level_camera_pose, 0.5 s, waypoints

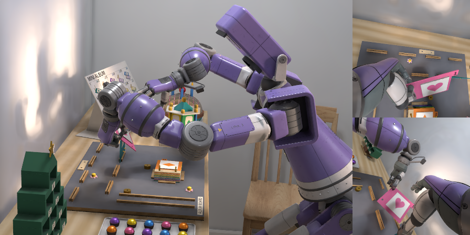R -75 516 1815, -46 89 3, -76 -38 -54, 96, tips 15 -12 123, 24 106 124, 6 107 125, -10 40 66. L -151 600 1726, 50 58 65, 67 -73 14, 0, tips 18 -38 106, 19 -50 107, 7 -45 63, -10 -42 56. Base. Camera 763, 2 28 96, 100 -6 0
R481629704454589503424462446096t500500500i500500500m500500500r500500500 L462650681550558565567427514000t500500500i500500500m500500500r500500500 B500500500

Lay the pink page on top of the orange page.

R481629704454589503424462447096i500500501 L476646686558529576538408507000t502485490i503515488r500501500
